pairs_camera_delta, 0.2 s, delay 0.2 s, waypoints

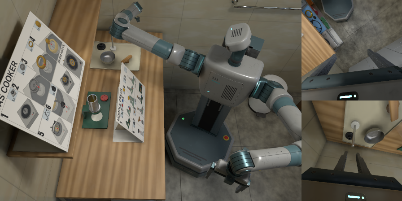R -286 -504 1877, -73 41 55, 7 84 -54, 36. L 317 363 1160, -4 54 84, 89 40 -22, 128. Base. Camera 1505, 4 -54 -84

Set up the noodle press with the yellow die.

R: position x=-3 y=+28 z=+42 rotation rx=+0.0 ry=+0.0 rz=-0.1 | L: position x=+0 y=+0 z=+0 rotation rx=+0.0 ry=-0.1 rz=+0.1 | base forward=+0 left=+0 turn_left=+0.0
